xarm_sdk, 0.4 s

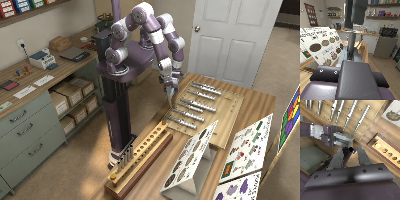R 362 -100 338, -2 32 -95, 61 -74 -26, 44. L 357 -72 257, 28 -96 8, -95 -28 -13, 20. Base. Camera 810 -1109 1147, -38 67 -63, 87 49 0
right.set_servo_cartesian([362.1, -99.8, 337.6, -164.4, -10.6, 36.7])
right.set_gripper_position(400)
left.set_servo_cartesian([357.4, -72.1, 256.9, -58.0, -80.8, 164.3])
left.set_gripper_position(177)
base.move(0.0, 0.0, 0.0)

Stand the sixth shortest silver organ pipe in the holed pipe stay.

right.set_servo_cartesian([359.7, -90.3, 299.0, -164.3, -10.1, 36.6])
left.set_servo_cartesian([357.6, -72.4, 256.9, -57.9, -80.8, 164.2])
left.set_gripper_position(112)
